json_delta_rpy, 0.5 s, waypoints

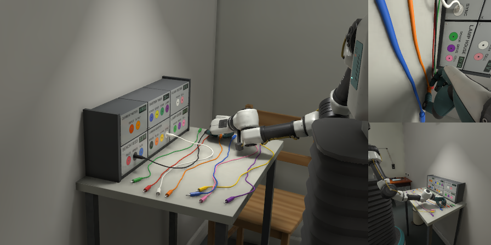R 436 -627 4, 1 -80 -60, 100 -1 4, 8, tips 17 31 106, 18 64 107, 6 43 74, -10 40 66, -22 39 59. Base. Camera 296 1158 621, 15 -94 -30, -99 -17 2

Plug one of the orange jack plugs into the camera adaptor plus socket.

{"arm": {"position": {"x": -0.8, "y": -0.1, "z": -2.1}, "rotation": {"roll": 0.1, "pitch": 0.0, "yaw": -0.2}, "grip": 0.00, "thumb": {"thumb_x": 0.1, "thumb_y": 4.5, "thumb_z": 0.0}, "index": {"index_x": 1.0, "index_y": -5.0, "index_z": 0.0}, "middle": {"middle_x": -0.1, "middle_y": 0.5, "middle_z": -0.3}, "ring": {"ring_x": 0.0, "ring_y": 0.0, "ring_z": 0.1}, "little": {"little_x": 0.2, "little_y": -0.3, "little_z": -0.2}}, "base": {"forward": 0.2, "left": 0.0, "turn_left": 0.0}}
